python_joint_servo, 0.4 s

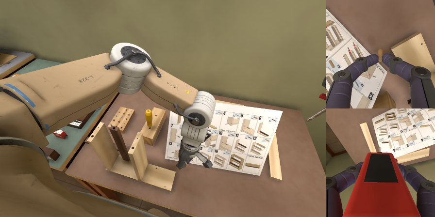R joints 142 7 -122 80 -70 41 76, 464 -151 506, 24 1 -97, 10 99 4, 34, tips 0 -27 145, 0 24 146. L joints 81 4 -113 85 -66 -7 155, 349 96 110, 0 0 -100, -96 28 0, 3, tips 0 10 146, 0 -10 147. Torso joints 625. Base. Camera 86 41 713, 57 35 -74, 52 -86 0
right.servo_j([2.470, 0.118, -2.133, 1.394, -1.214, 0.718, 1.328])
right.gripper.move(0.034)
right.move_thumb(0.000, -0.027, 0.145)
right.move_index(0.000, 0.024, 0.146)
left.servo_j([1.414, 0.067, -1.967, 1.480, -1.150, -0.128, 2.706])
left.gripper.move(0.003)
left.move_thumb(0.000, 0.010, 0.146)
left.move_index(0.000, -0.010, 0.147)
torso.move(0.625)
base.move(0.000, 0.000, 0.000)

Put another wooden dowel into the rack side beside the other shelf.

right.servo_j([2.477, 0.123, -2.127, 1.405, -1.218, 0.717, 1.333])
right.gripper.move(0.019)
right.move_thumb(0.000, 0.012, 0.126)
right.move_index(0.000, -0.028, 0.110)
left.servo_j([1.414, 0.064, -1.968, 1.489, -1.154, -0.138, 2.716])
left.gripper.move(0.000)
left.move_thumb(0.000, 0.003, 0.143)
left.move_index(0.000, 0.000, 0.142)
base.move(-0.037, -0.031, 0.137)
